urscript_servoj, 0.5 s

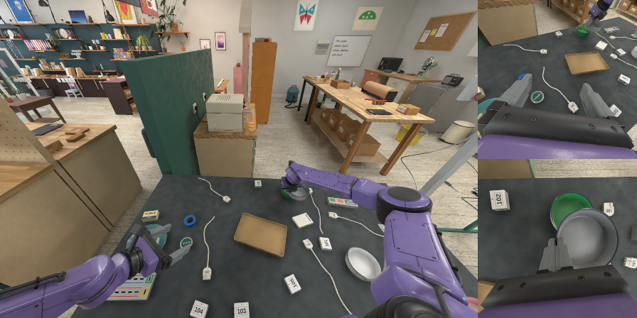R joints 87 63 71 79 53 64 24, 607 -481 109, 34 -22 -91, -28 -95 13, 4. L joints 121 60 38 135 9 16 68, 452 76 230, 49 -69 -53, -84 -53 -9, 94. Torso joints 782. Base. Camera 133 -30 753, 76 -27 -59, -34 -94 0
servoj([1.5212, 1.0926, 1.2418, 1.3743, 0.9321, 1.1168, 0.4189]) # right
rq_move(243) # right
servoj([2.1078, 1.0414, 0.6651, 2.3559, 0.1575, 0.2817, 1.1837]) # left
rq_move(0) # left
set_torso([0.782])
set_base([0.000, 0.000, 0.0000])

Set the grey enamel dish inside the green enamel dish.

servoj([1.4946, 1.0575, 1.2451, 1.3023, 0.9636, 1.0817, 0.3979]) # right
rq_move(255) # right
servoj([2.1075, 1.0422, 0.6649, 2.3558, 0.1573, 0.2807, 1.1836]) # left
set_base([0.000, 0.000, -0.0003])
